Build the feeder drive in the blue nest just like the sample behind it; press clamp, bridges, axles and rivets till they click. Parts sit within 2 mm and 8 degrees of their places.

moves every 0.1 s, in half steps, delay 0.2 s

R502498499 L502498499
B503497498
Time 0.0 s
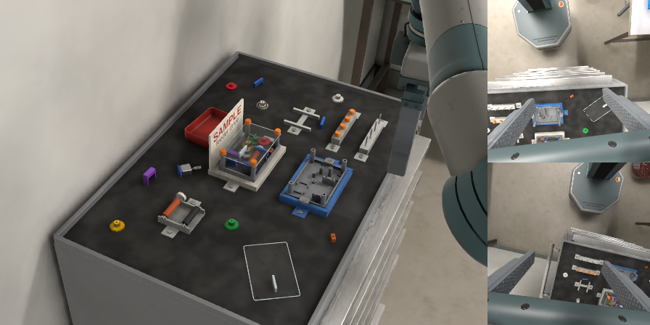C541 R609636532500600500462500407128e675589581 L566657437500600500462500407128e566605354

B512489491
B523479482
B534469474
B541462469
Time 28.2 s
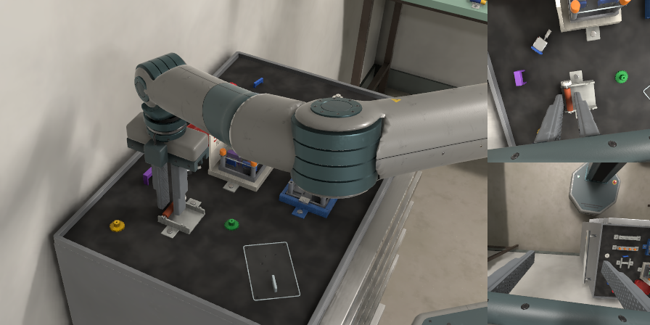C541 R611616587500600500447500415128e685570624 L477714459500600500589500454022e533627398

L504498501500500500497
hold
L502496500500500500497
hold
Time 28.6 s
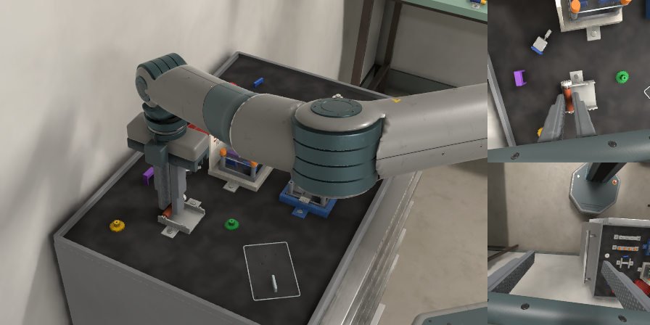C541 R611616587500600500447500415128e685570624 L476714459500600500589500454016e533627398

L502498500500500500497
hold
hold
hold
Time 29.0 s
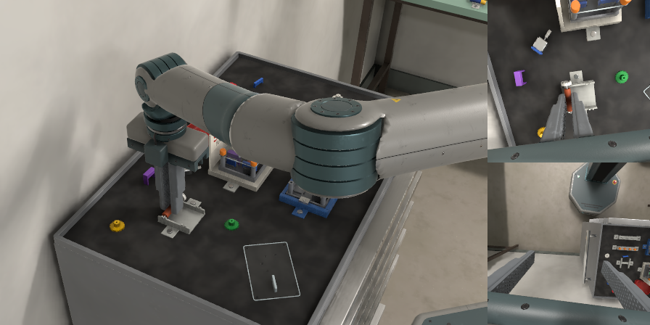C541 R611616587500600500447500415128e685570624 L477714459500600500589500454011e533627398

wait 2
L502472499e499486504
L504442499e502474499
L514402501500500500500e503458497
L534382506497500495500e507448496
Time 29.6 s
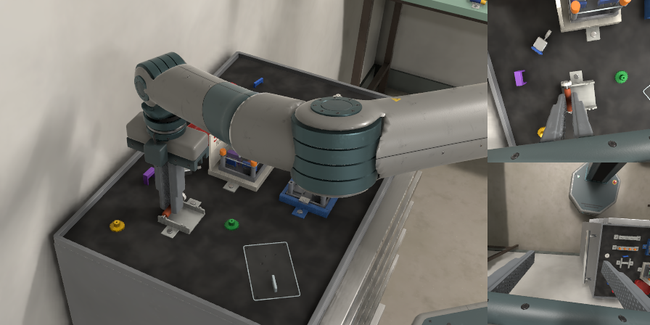C541 R610616587500600500447500415128e685570624 L476711459500600500589500454011e534625398

L577394515493500486500
L618424523487500476500
L653460531483500469500
L670482535481500467500
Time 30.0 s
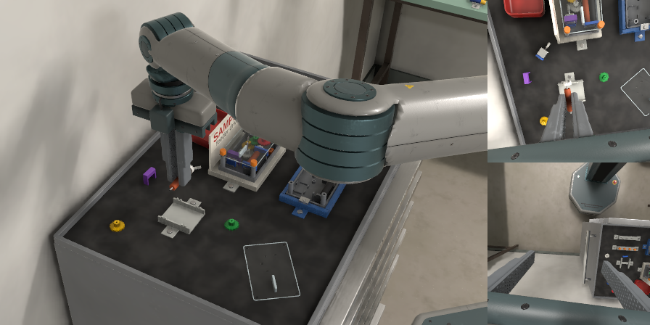C541 R611616587500600500447500415128e685570624 L485695461505600498589494454011e535618396

L677494535482500465500
L681496534482500463500e490494531
L681498534480500462500
L679502533480500462500
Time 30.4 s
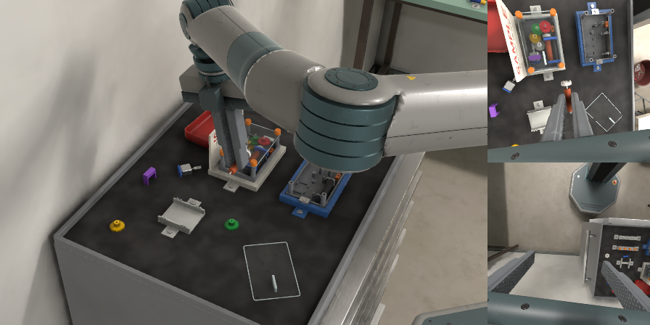C541 R611617587500600500447500415128e685570624 L512693466523597488586474456011e534616398

L663524532483500467500
L638548525486500472500
L593570516491498479500
L550578508e487540530
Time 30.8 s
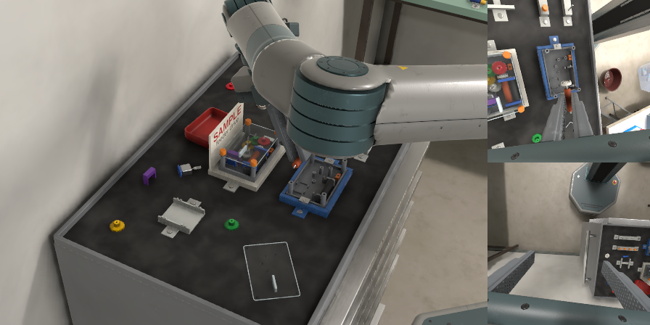C541 R611616587500600500447500415128e685570624 L538696472539589479580455459011e532618405

L520570503e491532520
L508552500500500498500
L504532501
hold
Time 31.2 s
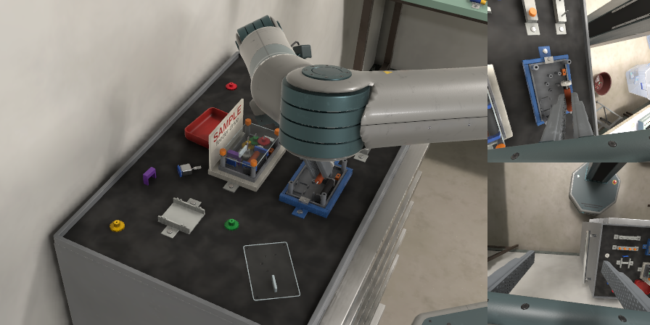C541 R610617587500600500447500415128e685569624 L544707473545586477577450461011e530623408

L502504500
hold
hold
hold
hold
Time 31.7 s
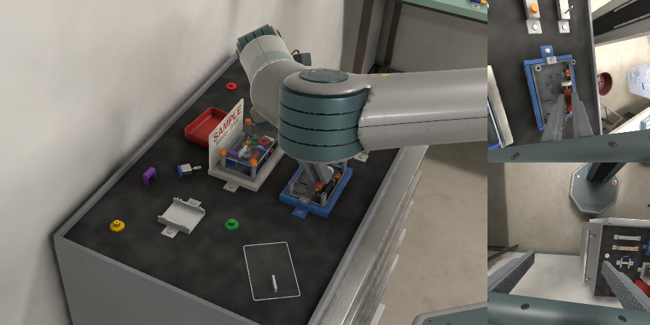C541 R611616587500600500447500415128e685570624 L544709473544587477577450460011e530624409

hold
L500502498
L500510498
L500518498
L502516500
L502510500
hold
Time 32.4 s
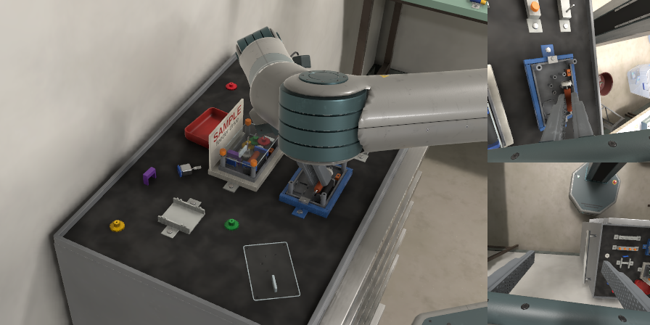C541 R611616587500600500447500415128e685570624 L544711473544587477577450460011e530625409

hold
hold
L502498499500500500504
hold
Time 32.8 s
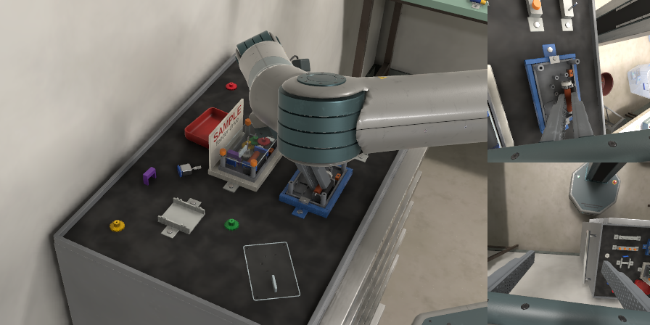C541 R611616587500600500447500415128e685570624 L544712473544587477577450460011e530625409

L500494500
L495476503
L491452504
L491418504
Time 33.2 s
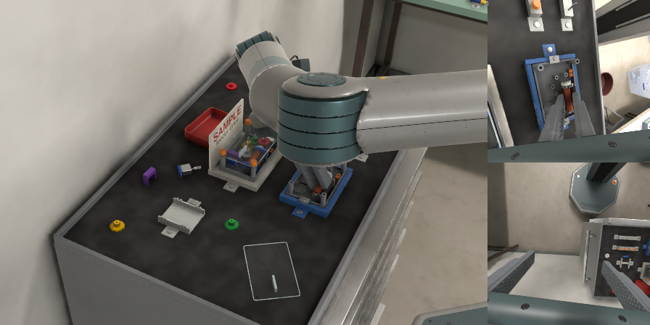C541 R611616587500600500447500415128e685570624 L544712473545587477577450461015e530625409

L491394504501502502500
L467384508504512507500e505444503
L437392513509524515515e504440517
L398424520514538520500e500450533
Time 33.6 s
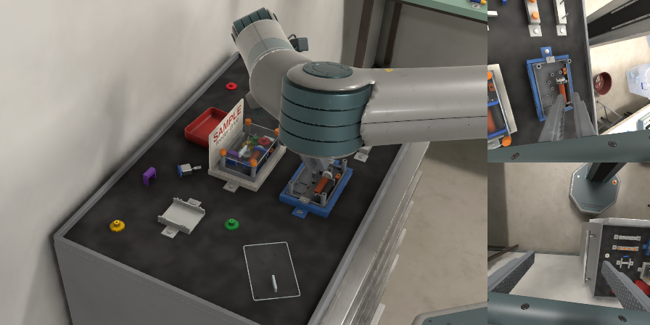C541 R611616587500600500447500415128e685570624 L541697474543587477577451459015e531619408

L370456528519550525500
L350482531522556528500
L342494531526558529500
L340500531528560527500
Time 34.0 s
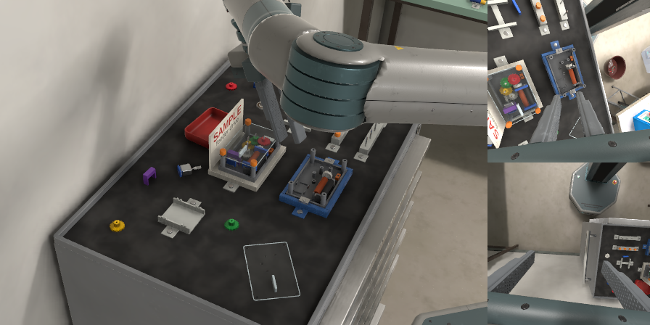C541 R611617587500600500447500415128e685570624 L522688478527594478570465437030e531612412

L342504531531560526500
L348518531532558522500e495520513
L361538528530552520500
L390568520525540514500
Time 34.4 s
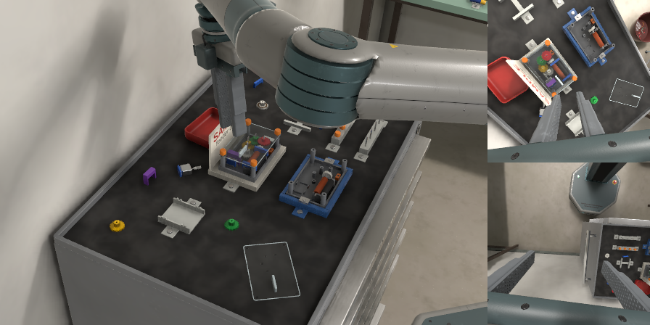C541 R611616587500600500447500415128e685570624 L497688483508599488549486414030e530614415

L422590516518530511500
L455594508511518507500
L479584503
L494564501
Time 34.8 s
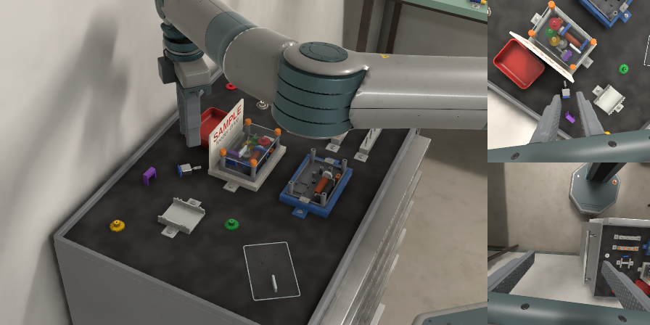C541 R611617587500600500447500415128e685570624 L482700486502600499532498405030e529622417

L500546500
L502528500501500502500
hold
hold
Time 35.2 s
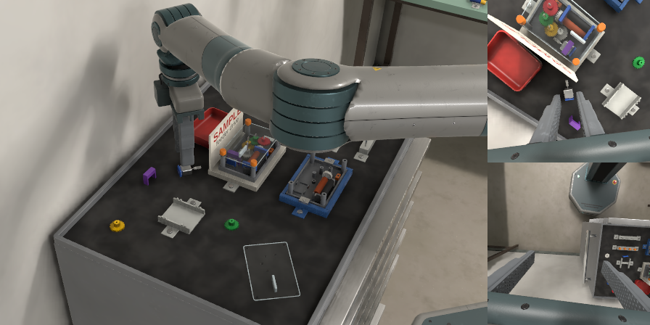C541 R611616587500600500447500415128e685570624 L481709486501600500530499405030e528626417

hold
hold
L502508499
L502518499500498500500
L502526499
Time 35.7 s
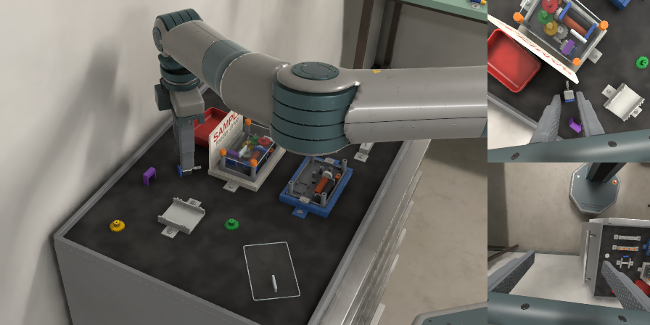C541 R611616587500600500447500415128e685570624 L481710486500600500530500405030e528627417

L502526499
L502520499
L502512499
hold
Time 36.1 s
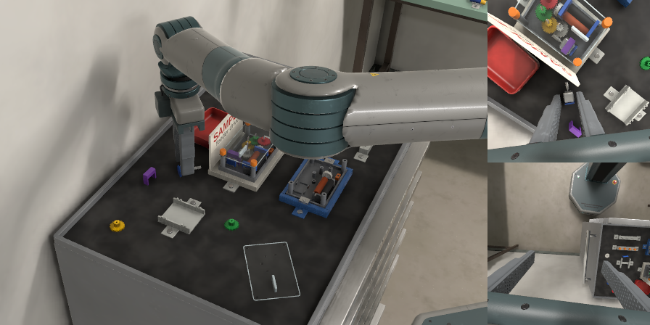C541 R611616587500600500447500415128e685570624 L481714486500600500531500405030e528629417

hold
hold
L502498500500500500494
hold
hold
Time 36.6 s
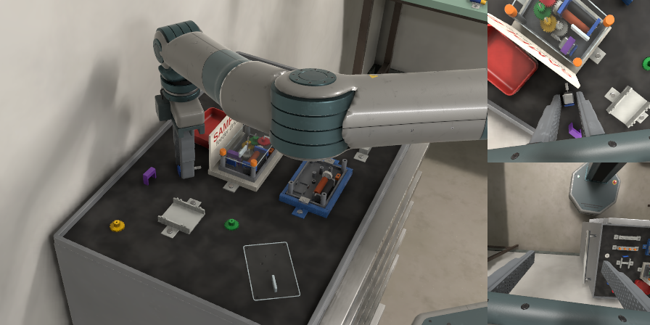C541 R611616587500600500447500415128e685570624 L481715486500600500531500405030e528629417

L504498499500500500494
hold
L502498499500500500494
L502498499
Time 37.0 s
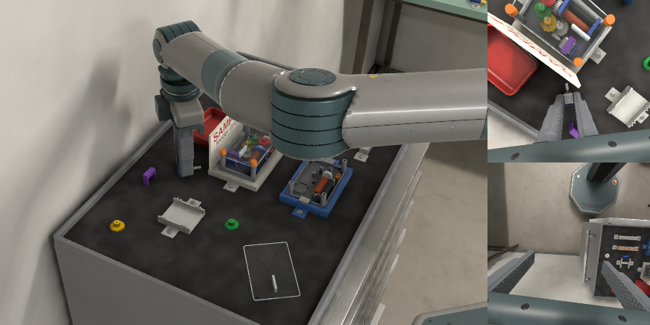C541 R611616587500600500447500415128e685570624 L481715486500600500531500405020e528629417

hold
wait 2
L502474500
L504446499e502472499
L506404499500498502500e503454497
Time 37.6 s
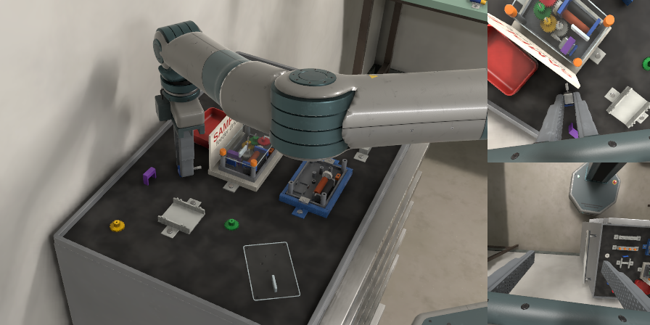C541 R611616587500600500447500415128e685570624 L481715486500600500531500405019e528629417

L517378496500494500500e507438487
L546370491500482500500
L580382483500468500500
L620416474500452500500
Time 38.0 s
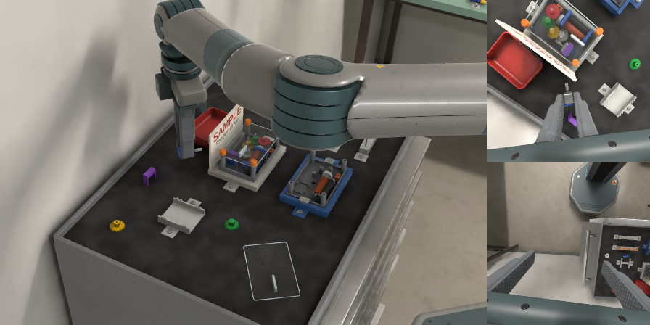C541 R611616587500600500447500415128e685570624 L483698486500600500534500406019e529620414

L648450466500442498500
L675480456498436491500
L675492458499432496500e525494430
L668510463501432496500e523500438
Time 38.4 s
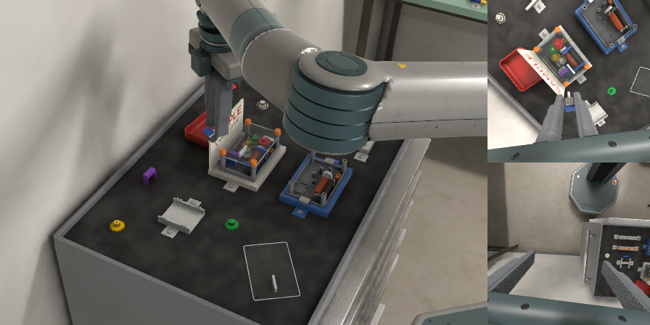C541 R611616587500600500447500415128e685570624 L503688481498600501559501419019e534615401

L656530466501434496500e521504449
L628562472501446496500
L596586478499460496500
L561596488500476498500
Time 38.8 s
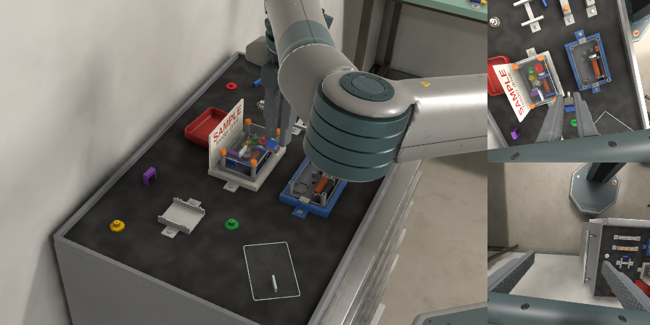C541 R611617587500600500447500415128e685570624 L528691476499600501584501446019e537615391

L532590494500488498500
L513570497
L506550499
L502530499
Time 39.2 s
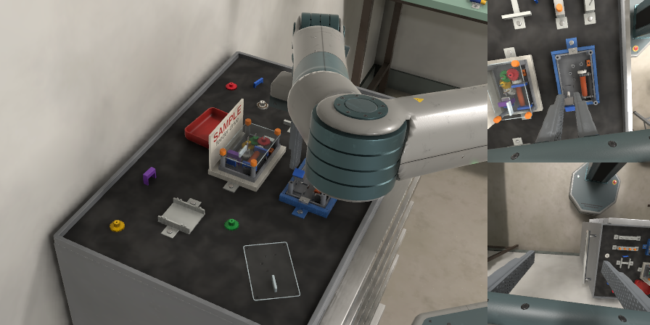C541 R611616587500600500447500415128e685570624 L535706474500600500589500455019e537622391

hold
hold
hold
hold
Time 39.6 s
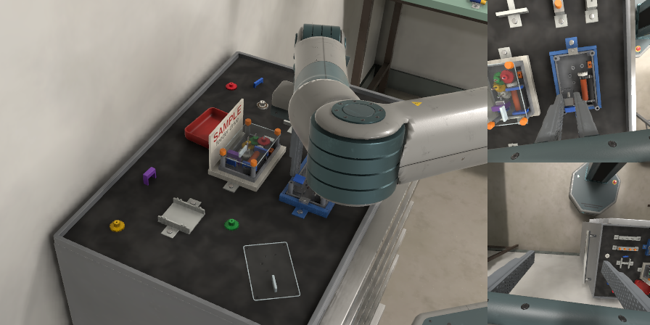C541 R611616587500600500447500415128e685570624 L535708474499600501589501455020e537623391

hold
L500498498
L500480498e501484502
L500456498
L501430496502500499500
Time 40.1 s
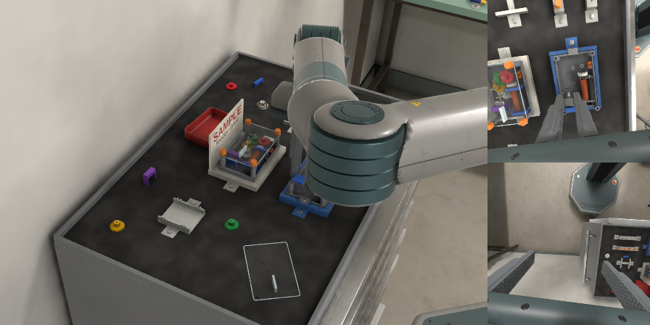C541 R611617587500600500447500415128e685570624 L535708474500600501589500455019e537623391

L497420489512500495500
L488426481523500489500
L476450472536500480500
L468472463545500476500
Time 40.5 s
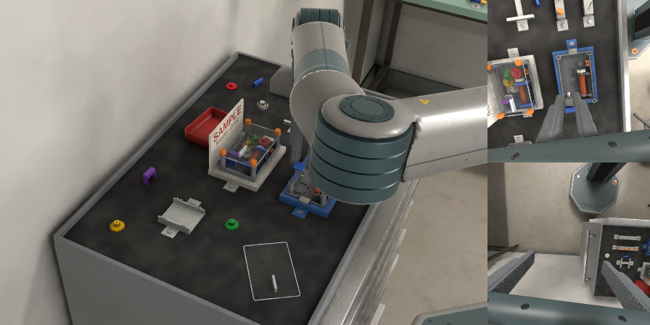C541 R611616587500600500447500415128e685570624 L534697473502600505589500455019e540619385

L463490458552500474500
L463498458554500472500
L462498460556500473500
L464498460556500473500
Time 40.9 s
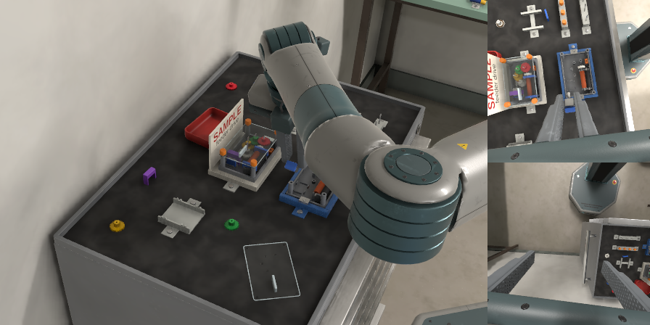C541 R611616587500600500447500415128e685570624 L529694467517594531589499454019e551626368

L462500460556500474500
L462506460554500474500
L466528463549498477500
L472550471540498481500
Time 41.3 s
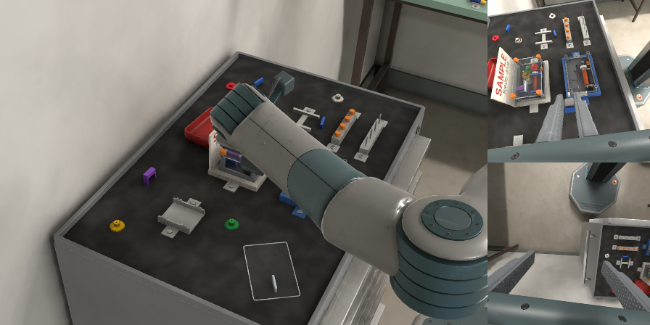C541 R611616587500600500447500415128e685570624 L523694461530576557589499454019e559631359

L482568481526498488500e487514511
L492572492e483512519
L500562498
L504548501
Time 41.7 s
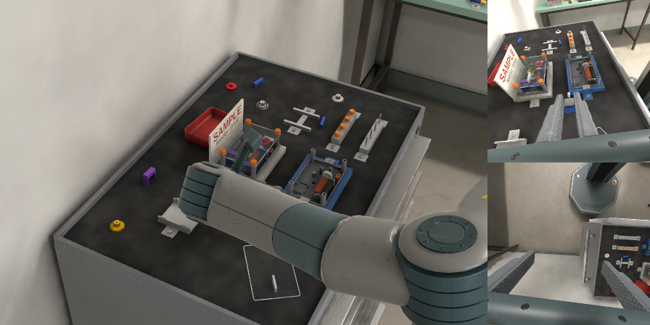C541 R610616587500600500447500415128e685570624 L519703457536561570589500455019e558635359

L504528501500500502500
hold
hold
hold
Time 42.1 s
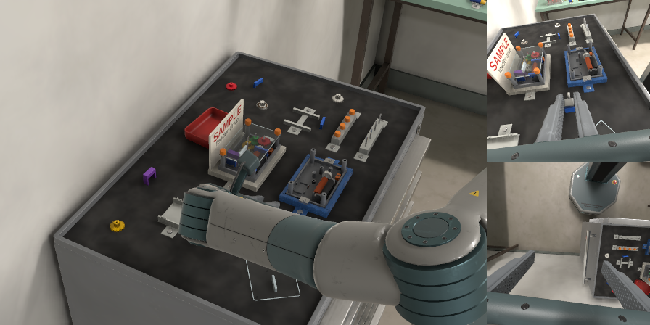C541 R611616587500600500447500415128e685570624 L519710457536561570589500455019e557636361

L504498501
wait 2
L502504500
L502510500
L502514500
L504516501
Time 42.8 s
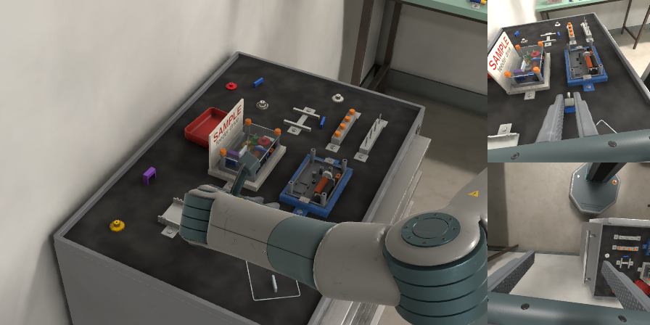C541 R611616587500600500447500415128e685570624 L519711457536562570589500455019e557636361

hold
hold
hold
hold
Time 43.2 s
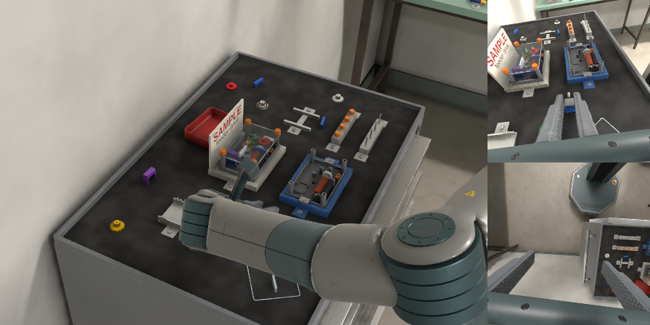C541 R611616587500600500447500415128e685570624 L519713457536561571589500455019e556637361

L504502501500500502510
hold
L502496499
L498476489500500500500
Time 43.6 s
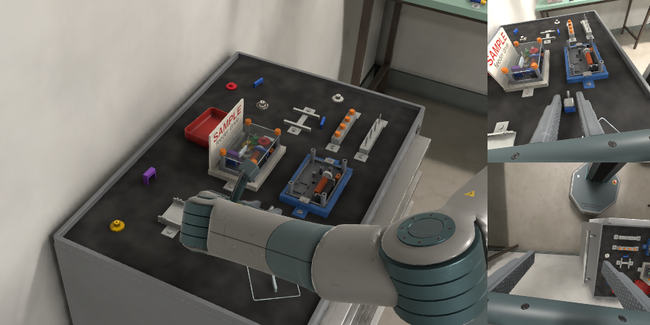C541 R610617587500600500447500415128e685570624 L519713457535561571589500455029e556637361

L494456482498500501500
L494444484488500505500
L498448491477500511500
L502462499463502518500
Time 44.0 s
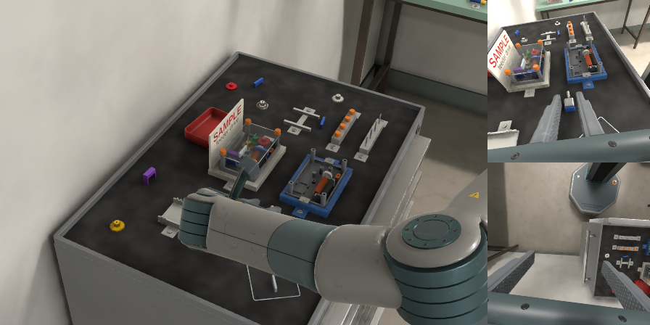C541 R611616587500600500447500415128e685570624 L518709454535563570589500455029e558635359

L504480501451502523500
L503490503446500528500
L501494502443500529500
L501496502443500531500
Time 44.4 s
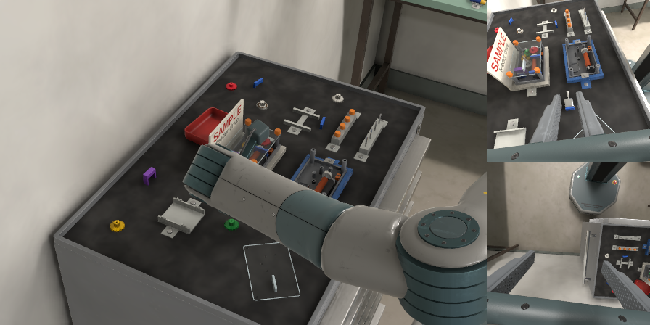C541 R611616587500600500447500415128e685570624 L518704454528580553589499454029e558632359

L501496502443500531500e460468546
L501498502443500531500
L501498502445500530500
L501508502453500525500
